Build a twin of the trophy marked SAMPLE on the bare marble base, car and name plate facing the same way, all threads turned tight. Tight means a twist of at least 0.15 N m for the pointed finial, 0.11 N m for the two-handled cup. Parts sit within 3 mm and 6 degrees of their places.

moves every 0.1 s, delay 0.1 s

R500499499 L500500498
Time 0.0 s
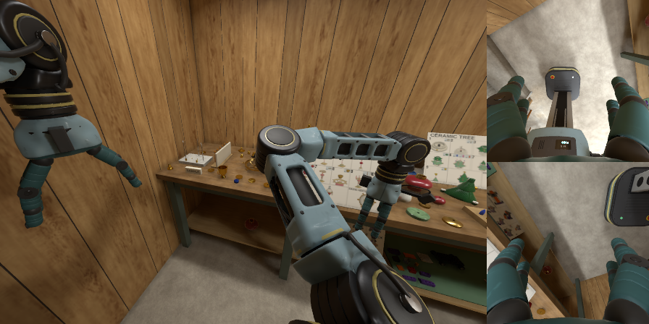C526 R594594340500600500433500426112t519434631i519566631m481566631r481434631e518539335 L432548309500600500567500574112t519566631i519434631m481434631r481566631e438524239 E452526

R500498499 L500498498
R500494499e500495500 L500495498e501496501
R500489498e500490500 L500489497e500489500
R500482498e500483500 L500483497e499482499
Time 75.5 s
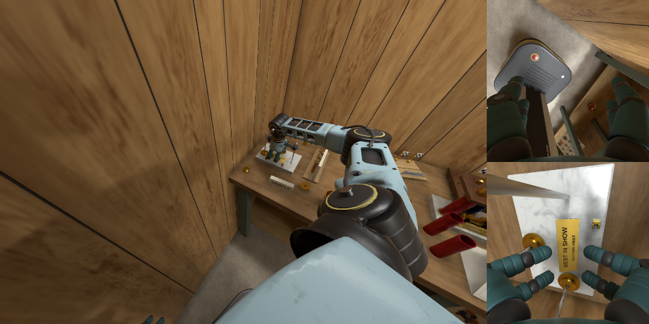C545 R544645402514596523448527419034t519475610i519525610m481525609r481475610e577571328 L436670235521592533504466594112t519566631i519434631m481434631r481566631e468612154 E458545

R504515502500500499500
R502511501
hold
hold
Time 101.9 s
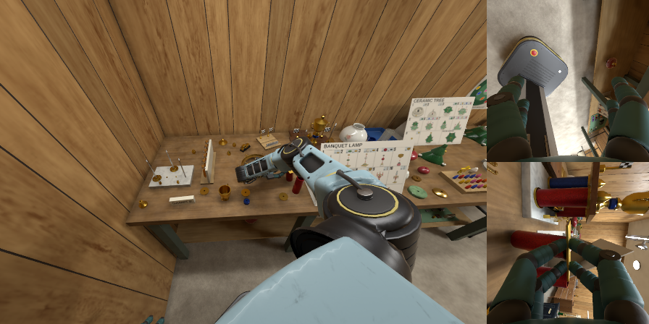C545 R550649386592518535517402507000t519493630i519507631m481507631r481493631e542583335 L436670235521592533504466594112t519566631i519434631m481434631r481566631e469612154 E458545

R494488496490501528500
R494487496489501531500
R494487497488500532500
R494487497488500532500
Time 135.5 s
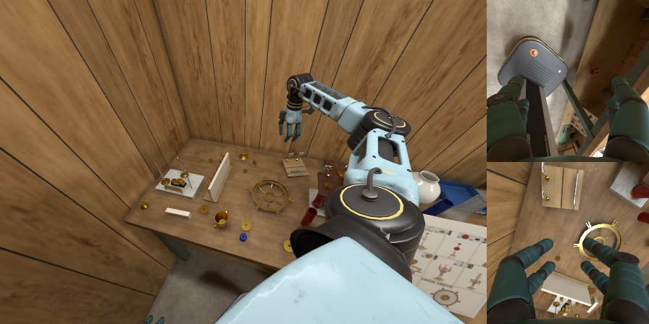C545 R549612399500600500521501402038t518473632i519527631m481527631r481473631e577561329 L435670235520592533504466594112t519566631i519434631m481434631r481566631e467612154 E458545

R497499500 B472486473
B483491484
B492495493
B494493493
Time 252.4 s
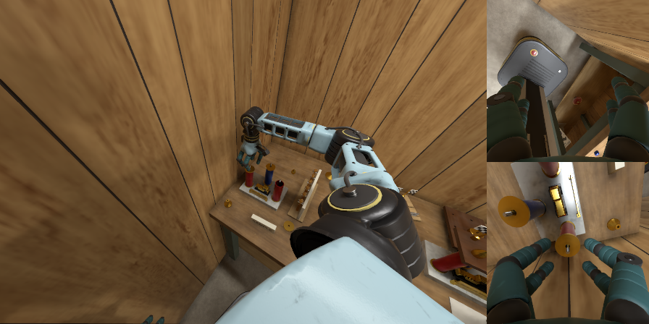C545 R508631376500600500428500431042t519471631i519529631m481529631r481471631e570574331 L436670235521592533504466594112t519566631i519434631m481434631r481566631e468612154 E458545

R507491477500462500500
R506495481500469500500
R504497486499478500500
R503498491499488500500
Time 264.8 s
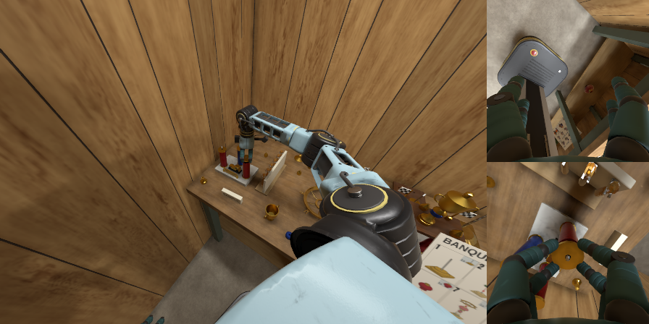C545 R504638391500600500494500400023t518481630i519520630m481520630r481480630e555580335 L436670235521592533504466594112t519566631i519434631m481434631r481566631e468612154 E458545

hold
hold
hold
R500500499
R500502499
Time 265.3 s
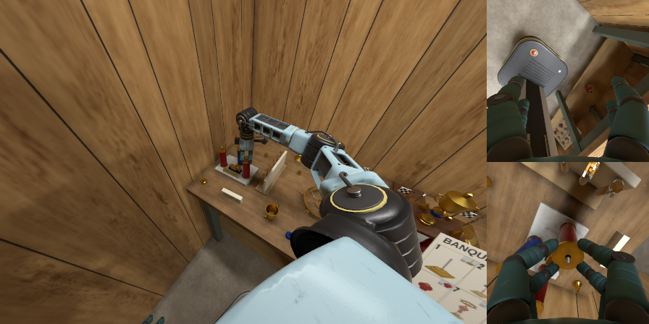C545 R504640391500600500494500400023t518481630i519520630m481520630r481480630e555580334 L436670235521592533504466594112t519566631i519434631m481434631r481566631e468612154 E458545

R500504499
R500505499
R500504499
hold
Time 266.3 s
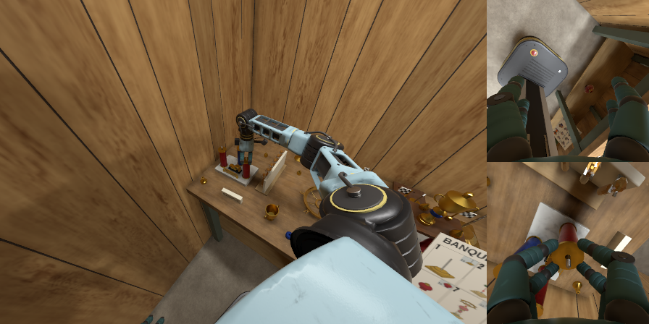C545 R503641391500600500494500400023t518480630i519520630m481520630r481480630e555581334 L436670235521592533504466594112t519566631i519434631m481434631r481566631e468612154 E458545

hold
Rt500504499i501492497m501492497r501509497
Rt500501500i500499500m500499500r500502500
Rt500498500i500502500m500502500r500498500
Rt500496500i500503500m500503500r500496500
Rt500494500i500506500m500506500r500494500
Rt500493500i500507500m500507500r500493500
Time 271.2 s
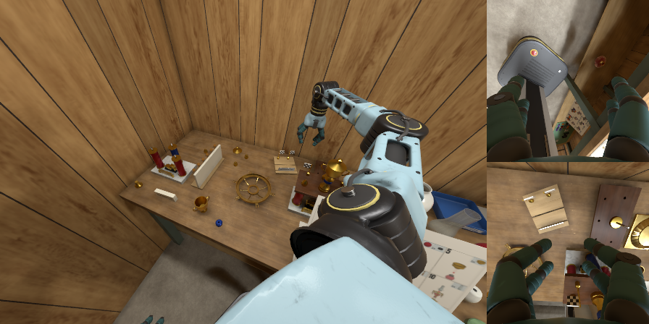C545 R574618400500600500595500469042t518471631i519529631m481529631r481471631e583560324 L436670235520592533504466594112t519566631i519434631m481434631r481566631e467612154 E458545

B463476479
B472482484
B482488490
B492495495
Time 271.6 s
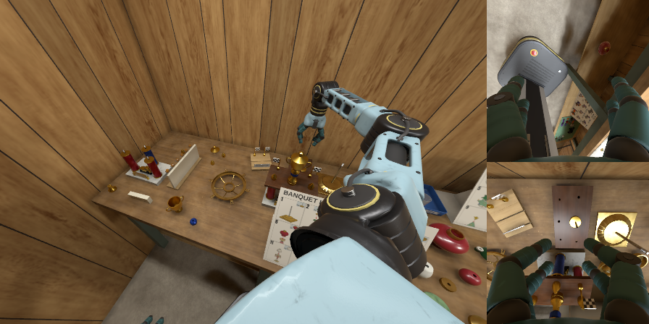C545 R574618400499600500595500469042t518471631i519529631m481529631r481471631e583560324 L435670235520592533504465594112t519566631i519434631m481434631r481566631e466612154 E458545

hold
hold
hold
hold
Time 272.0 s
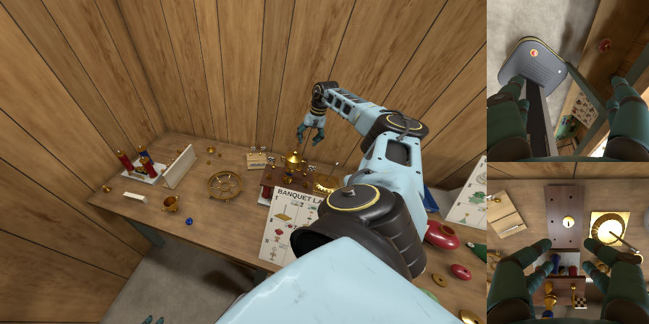C545 R574618400500600500595500469042t518471631i519529631m481529631r481471631e584560324 L436670235521592533504466594112t519566631i519434631m481434631r481566631e468612154 E458545

hold
hold
hold
hold
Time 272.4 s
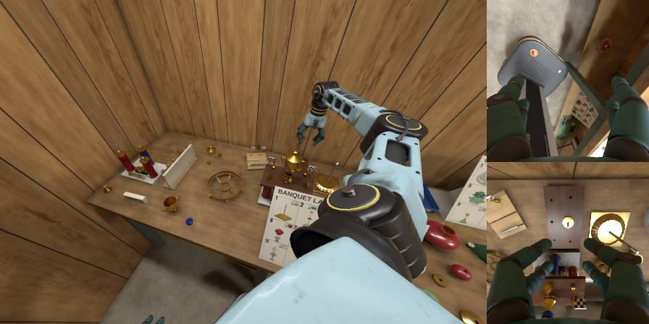C545 R575618400500600500595500469042t518471631i519529631m481529631r481471631e584560324 L436670235520592533504466594112t519566631i519434631m481434631r481566631e468612154 E458545

R500501499 L500502499
R500506499e500508500 L500507499e500507500
R500515499e500516500 L500516499e500516500
R500524498e500524500 L500525499e500524500
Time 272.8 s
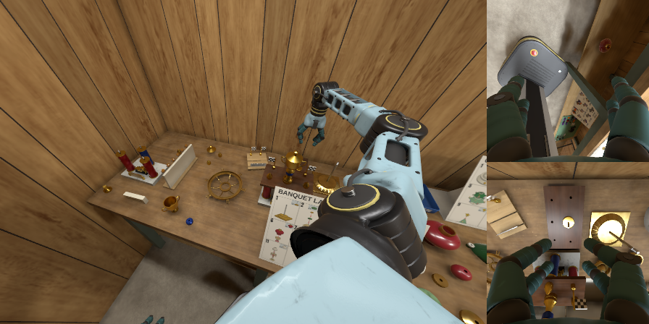C545 R575619400500600500595500469042t518471631i519529631m481529631r481471631e584560324 L436670235521592533504466594112t519566631i519434631m481434631r481566631e468612154 E458545

R499531499e500528500 L500532499e500528501
R500531498e500529500 L500532499e500528501
R500529499e500528500 L500529499e500528500
R500527499e500528500 L500528499e500528500
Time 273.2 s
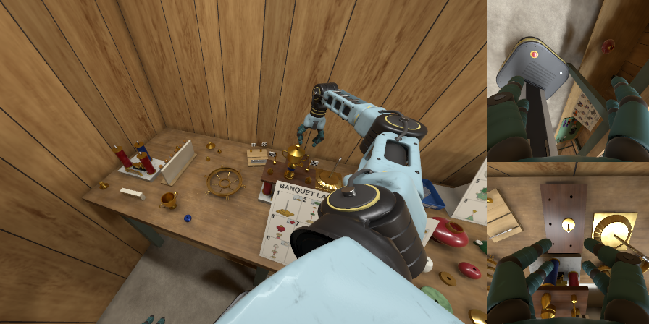C545 R575620400500600500595500469042t518471631i519529631m481529631r481471631e584560324 L436671235521592533504466594112t519566631i519434631m481434631r481566631e468612154 E458545

R500525499e500528500 L500527499e500528500
R500521499e500527500 L499522499e500527500
R500513499e500520500 L499514499e500520500
hold
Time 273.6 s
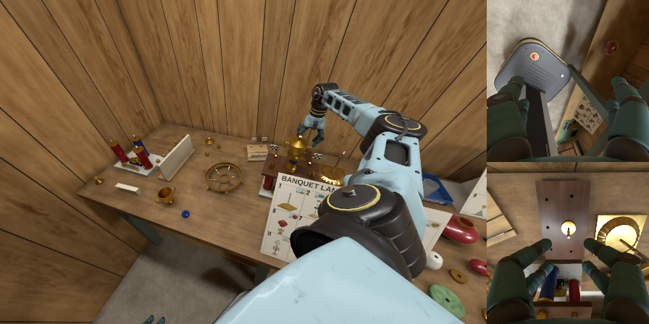C545 R575619400500600500595500469042t518471631i519529631m481529631r481471631e584560324 L436671235521592533504466594112t519566631i519434631m481434631r481566631e468612154 E458545

hold
hold
R499500498
hold
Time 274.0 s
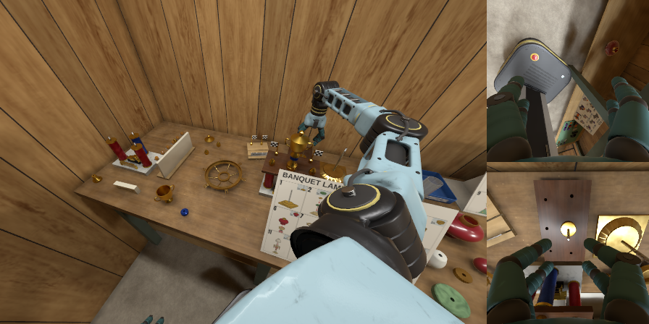C545 R575618400500600500595500469042t518471631i519529631m481529631r481471631e584560324 L436670235521592533504466594112t519566631i519434631m481434631r481566631e468612154 E458545

hold
R502499501
R503499504
R503499504
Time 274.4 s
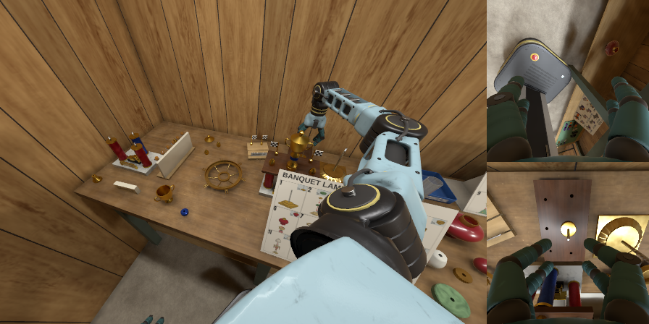C545 R575618400500600500595500469042t519471631i519529631m481529631r481471631e584560324 L436670235521592533504466594112t519566631i519434631m481434631r481566631e468612154 E458545

hold
hold
hold
R500504498501501500500t500501500i500498500m500498500r500502500
R500510498i500499500m500499500r500501500
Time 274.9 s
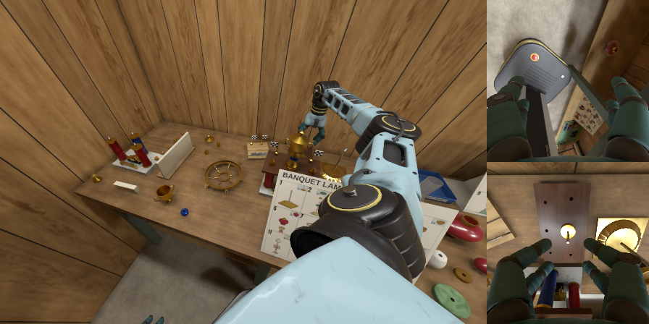C545 R576618401500600500595500469042t518471631i519529631m481529631r481471631e582561325 L436670235521592533504466594112t519566631i519434631m481434631r481566631e468612154 E458545

R500519498
R500525499
R500530499
R499531499
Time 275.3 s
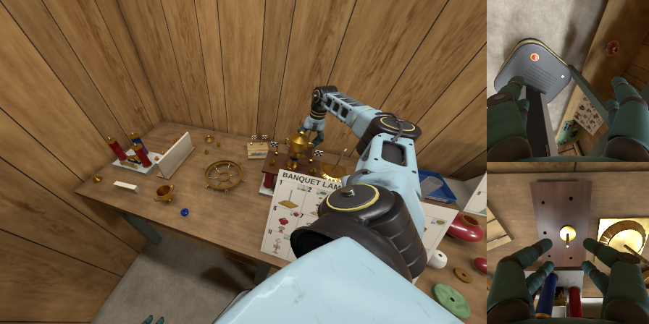C545 R576624401500600500595500468040t518472631i519528631m481528631r481472631e583562325 L436670235521592533504466594112t519566631i519434631m481434631r481566631e468612154 E458545

R499532499
R500531499
R500532499
R500530499501500499500
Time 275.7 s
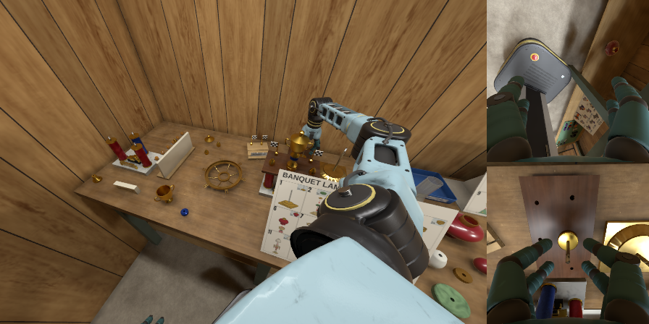C545 R575635401500600500595500468040t518472631i519528631m481528631r481472631e581566326 L436670235521592533504466594112t519566631i519434631m481434631r481566631e468612154 E458545

R499526498
R500519499
R500511499
R500505499
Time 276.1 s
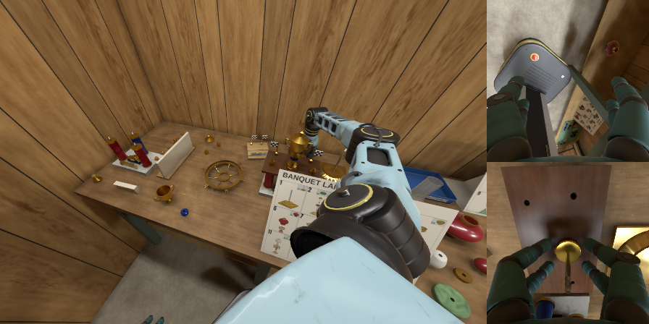C545 R575644401500600500595500468040t518472631i519528631m481528631r481472631e579570327 L436670235521592533504466594112t519566631i519434631m481434631r481566631e468612154 E458545

hold
hold
hold
Rt500506500i500494500m500493500r500507500
Rt500512500i500488500m500487500r500513500
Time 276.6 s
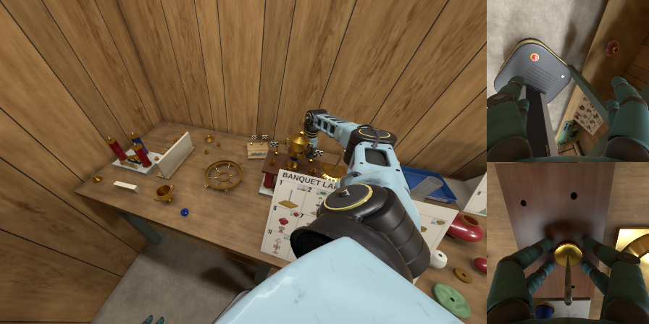C545 R575646401501600501595500468040t518472631i519528631m481528631r481472631e578570327 L436670235521592533504466594112t519566631i519434631m481434631r481566631e468612154 E458545

Rt500512500i500488500m500487500r500513500
Rt500503499i500495498m500494498r500506498
Rt500508497i500486495m500486495r500514495
Rt500515494i500477490m500477489r500522490
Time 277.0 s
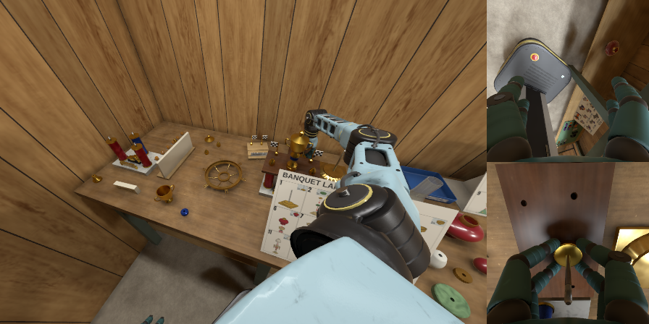C545 R575645401500600501595500468021t519482631i519519631m481518632r481482631e578570327 L436670235521592533504466594112t519566631i519434631m481434631r481566631e468612154 E458545

Ri500479491m500479490r500520491
Rt500513495m500480491
Rr500519491
hold
Rt499512495
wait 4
R500497498
hold
hold
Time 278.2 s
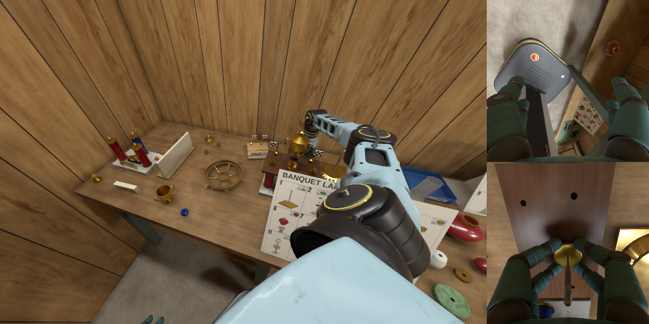C545 R575646401501600501595500468015t519484630i519516630m481515630r481484630e578570327 L436670235521592533504466594112t519566631i519434631m481434631r481566631e468612154 E458545

hold
R500491499
R500482499
R500465499
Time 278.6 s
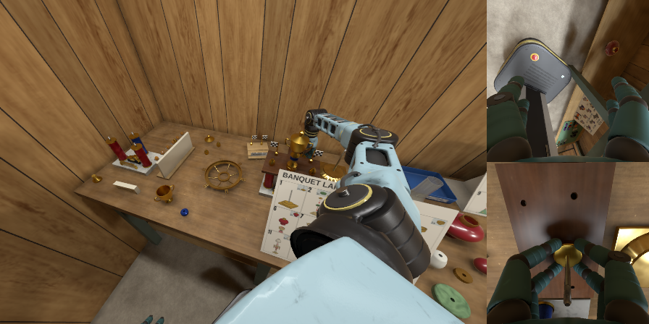C545 R575644401501600501595500468015t519484630i519516630m481515630r481484630e579570327 L436670235521592533504466594112t519566631i519434631m481434631r481566631e468612154 E458545

R500450498
R500437498t499514494i500477489m500477489r500522489
R500431498t499516493i501475487m501474487r501525487
R500428498t499517492i501472485m501472485r501528485
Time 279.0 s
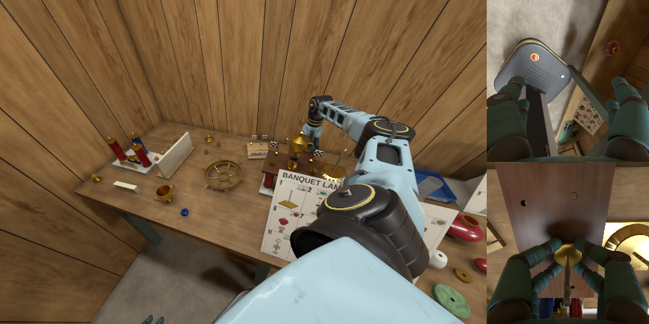C545 R575628401501600501595500468015t519485630i519516630m481515630r481485630e582564325 L436670235521592533504466594112t519566631i519434631m481434631r481566631e468612154 E458545

R500427499
R500426499
R500427498
R499431494
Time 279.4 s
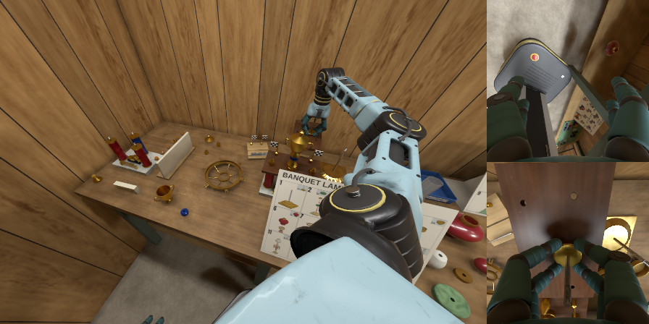C545 R575604402501600501595500468014t519485630i519516630m481515630r481485630e583560325 L436670235520592533504466594112t519566631i519434631m481434631r481566631e468612154 E458545

R498438492
R499452495
R500467500
R500482503
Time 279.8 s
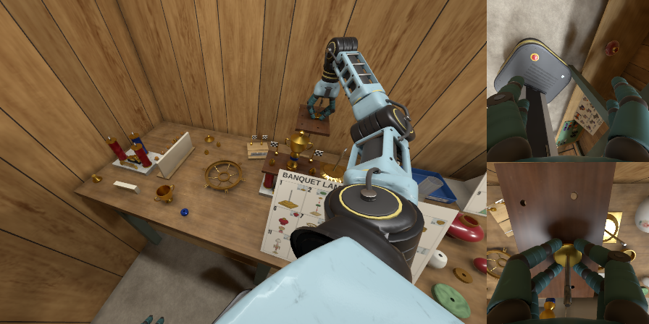C545 R575585400500600501595500468014t519485630i519516630m481515630r481485630e579558328 L436670235520592533504466594112t519566631i519434631m481434631r481566631e468612154 E458545

hold
hold
hold
hold
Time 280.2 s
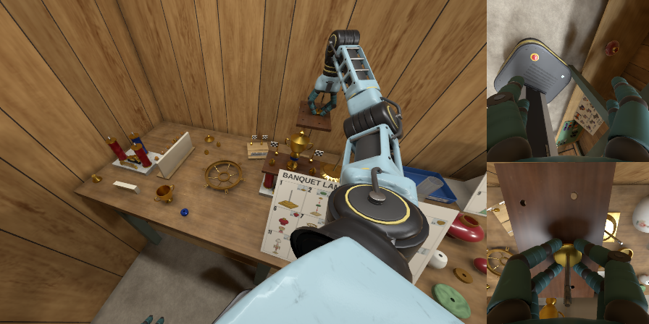C545 R575582401500600501595500468014t519485630i519516630m481515630r481485630e575557330 L436670235520592533504466594112t519566631i519434631m481434631r481566631e468612154 E458545

hold
hold
R500499498
R500499497
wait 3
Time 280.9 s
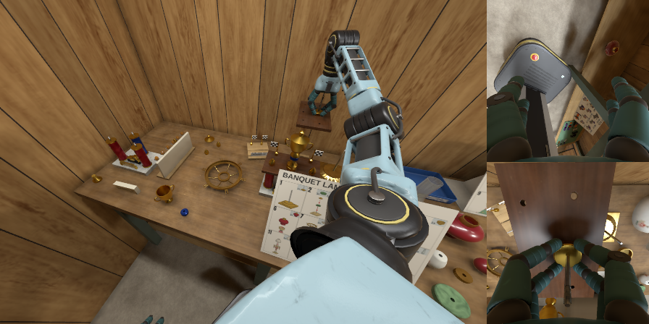C545 R576583401501600501595500468014t519485630i519516630m481515630r481485630e575557330 L436670235521592533504466594112t519566631i519434631m481434631r481566631e468612154 E458545

hold
B505503505
B513508513
B523515524
R494498500i501473485m501472484r501527485 B531521533
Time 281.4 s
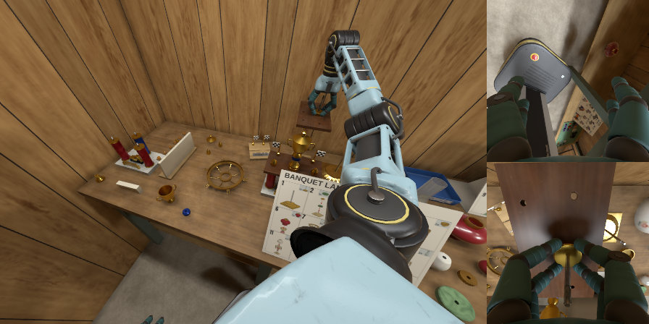C545 R575583401500600501595500468014t519485630i519516630m481515630r481485630e574557331 L435670235520592533504465594112t519566631i519434631m481434631r481566631e466612154 E458545

Ri501473485m501472484r501527485 B539526542
Ri501473486m501472485r501527486 B546531549
Ri501473486m501472485r501527486 B551535554
Ri501473486m501472485r501527486 B555538558
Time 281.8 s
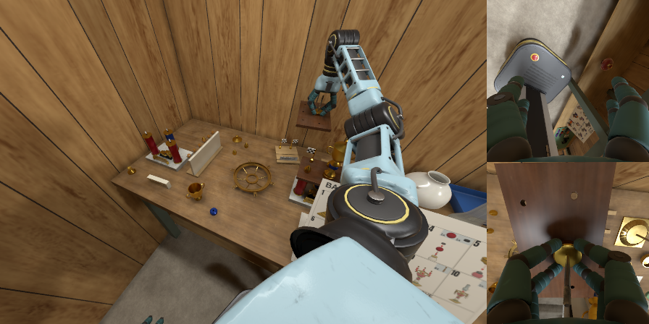C545 R575582401500600501595500468014t519485630i519515630m481515630r481485630e575557330 L435670235520592533504466594112t519566631i519434631m481434631r481566631e467612154 E458545

Ri501473486m501472485r501527486 B557540561
Ri501473486m501472485r501527486 B557540562
Ri501473486m501472485r501527486 L500500499 B556539561
Ri501473486m501472485r501527486 B554537558
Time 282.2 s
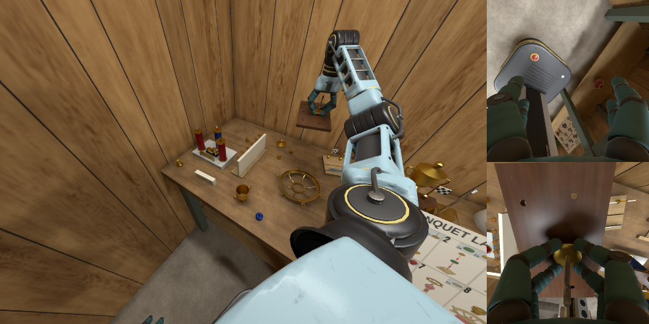C545 R575583401501600500595499468014t519485630i519515630m481515630r481485630e576557330 L436670234521592533504466594112t519566631i519434631m481434631r481566631e468612153 E458545

Ri501473486m501472485r501527486 B550535553
Ri501473486m501472485r501527486 B544531547
Ri501473486m501472485r501527486 B538526540
Ri501473486m501472485r501527486 B530519532
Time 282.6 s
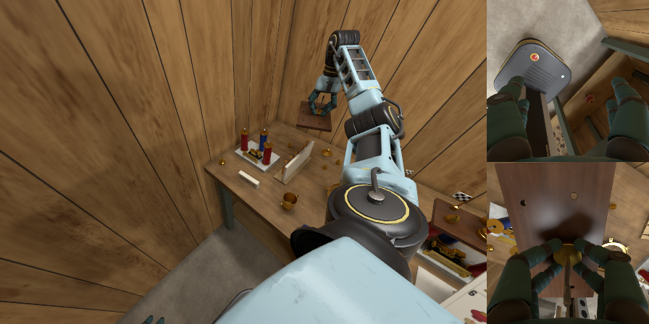C545 R576583401501600500595499468014t519485630i519515630m481515630r481485630e577557329 L437670234521592533504466594112t519566631i519434631m481434631r481566631e469612153 E458545

Ri501473486m501472485r501527485 B521513523
Ri501473486m501472485r501527485 B511507513
Ri502473486m502472485r502527486
Ri502473486m502472485r502527486
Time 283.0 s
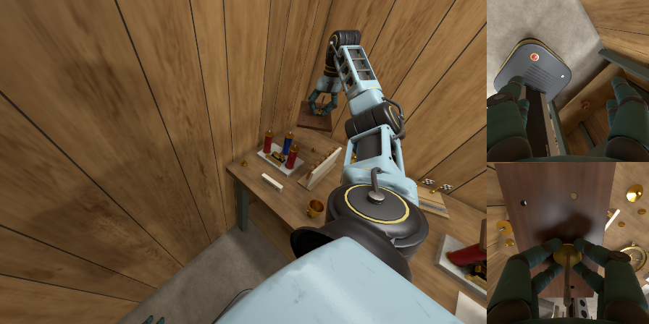C545 R576582401501600500595499468014t519485630i519515630m481515630r481485630e577557329 L437670234521592533504466594112t519566631i519434631m481434631r481566631e470612153 E458545

Ri502473486m502472485r502527486
Ri502473486m502472485r502527486
Ri502473486m502472485r502527486
Ri502473486m502472485r502527486
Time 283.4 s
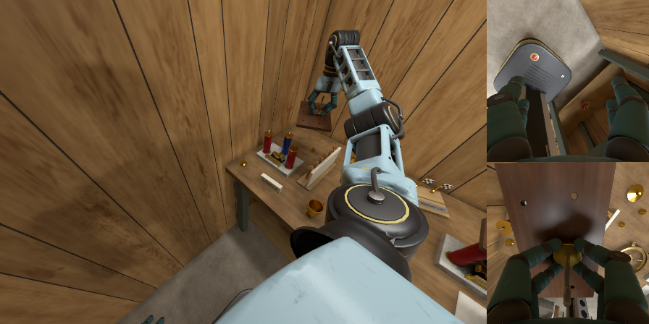C545 R575583401500600501595500468014t519485630i519515630m481515630r481485630e575557330 L436670235520592533504466594112t519566631i519434631m481434631r481566631e468612154 E458545

Ri502473486m502472485r502527486
Ri502473486m502472485r502527486
Ri502473486m502472485r502527486
Ri502473486m502472485r502527486
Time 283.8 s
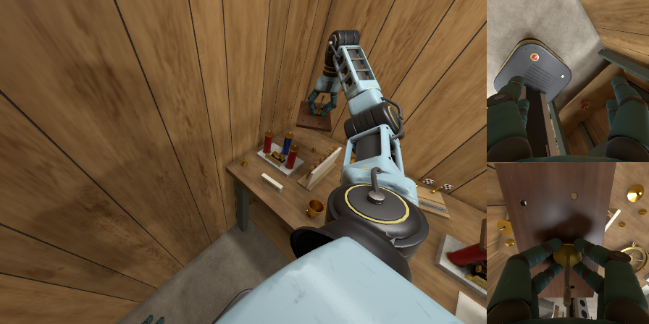C545 R575583401501600501595500468014t519485630i519515630m481515630r481485630e575557330 L436670235520592533504466594112t519566631i519434631m481434631r481566631e468612154 E458545

Ri502473486m502472485r502527486
Ri502473486m502472485r502527486
Ri502473486m502472485r502527486
R498500498500504500500i502473486m502472485r502527486
R495502499500509500500i502473486m502472485r502527486
R491505499500518500500i502473486m502472485r502527486
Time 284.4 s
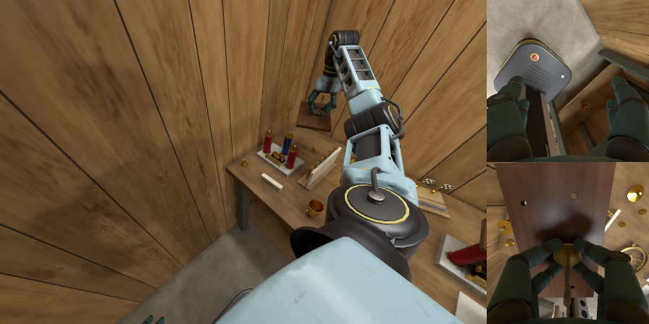C545 R575583401501600501595500467014t519485630i519515630m481515630r481485630e575557330 L436670235520592533504466594112t519566631i519434631m481434631r481566631e468612154 E458545

R486508500500527500500i502473486m502472485r502527486
R482511500500535500500i502473486m502472484r502527485
R480513500500541500500i502473486m502472484r502527485
R479514500500543500500i502473486m502472485r502527486
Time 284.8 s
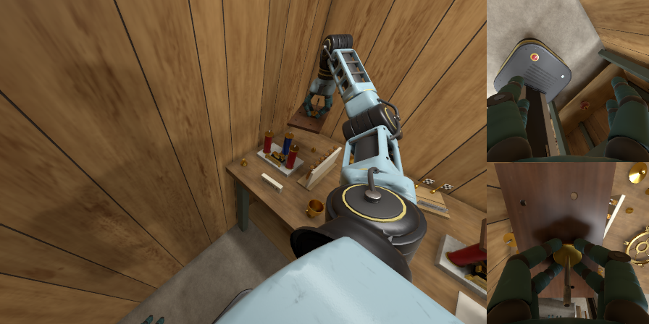C545 R571586402501600500582499443014t519485630i519515630m481515630r481485630e575559330 L436670235521592533504466594112t519566631i519434631m481434631r481566631e468612154 E458545

R478514500501544500500i502473486m502472485r502527486
R478514500501544500500i502473486m502472485r502527485
R478514501500544500500i502473486m502472484r502527485
R478514501500544501500i502473486m502472484r502527485
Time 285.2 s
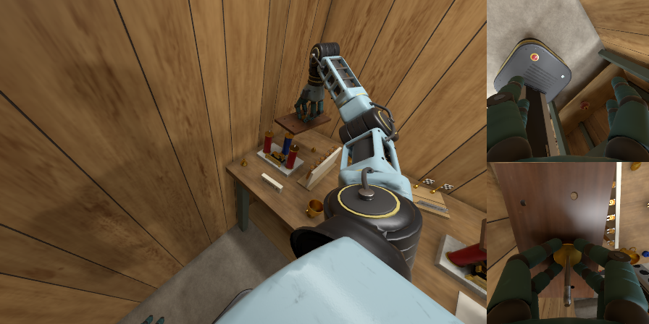C545 R564591402501600500545499411014t519485630i519515630m481515630r481485630e574561331 L436670235521592533504466594112t519566631i519434631m481434631r481566631e468612154 E458545

R478514501500544501500i502473486m502472485r502527486
R478514501500545500500i502473486m502472485r502527486
R478514500500545500500i502473486m502472484r502527485
R478514500500545500500i502473486m502472484r502527485
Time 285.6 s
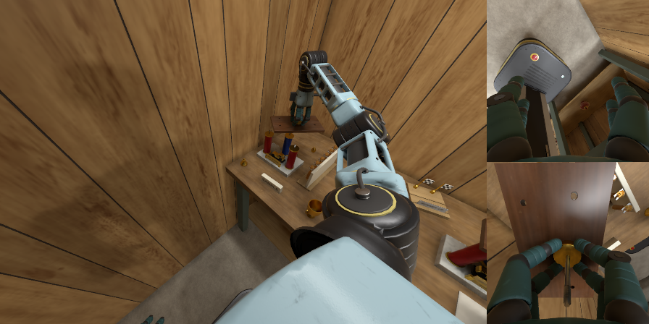C545 R557597403501600499495499400014t519485630i519515630m481515630r481485630e572564332 L436670235521592533504466594112t519566631i519434631m481434631r481566631e468612154 E458545

R478514500500543500500i502473486m502472484r502527485
R480513501500541500500i502473486m502472485r502527485
R481512501501537500500i502473486m502472485r502527485
R486510500501529500500i502473486m502472484r502527485
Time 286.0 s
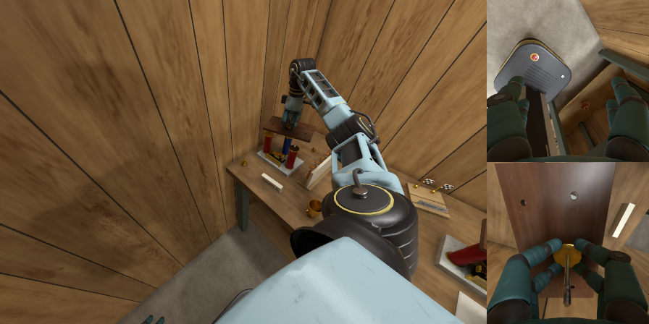C545 R550602404501600499447499415014t519485630i519515630m481515630r481485630e568567333 L436670235520592533504466594112t519566631i519434631m481434631r481566631e468612154 E458545

R490507499500519500500i502473486m502472484r502527485
R496503498500510500500i502473486m502472484r502527485
R498500498i502473486m502472485r502527485
Ri502473486m502472484r502527485
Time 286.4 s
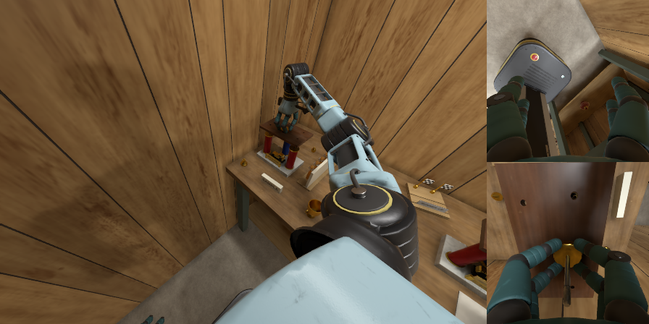C545 R546605404500600499426500433014t519485630i519515630m481515630r481485630e567569334 L436670235521592533504466594112t519566631i519434631m481434631r481566631e468612154 E458545

Ri502473486m502472484r502527485
Ri502473486m502472484r502527485
Ri502473486m502472484r502527485
R500500498i503473486m502472484r503527485
R500502498i503473486m503472484r503527485
R500505498i503473486m503472485r503527485
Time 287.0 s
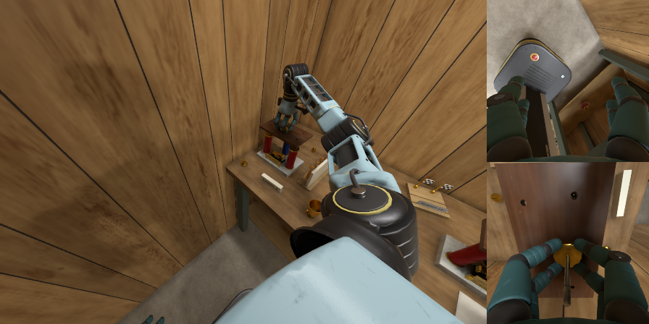C545 R546606404500600499425500433014t519485630i519515630m481515630r481485630e567569334 L436670235521592533504466594112t519566631i519434631m481434631r481566631e468612154 E458545

R499506497501499500500i503473486m503472485r503527485
R499505497i503473486m503472484r503527485
Ri503473486m503472484r503527485
Ri503473486m503472484r503527485
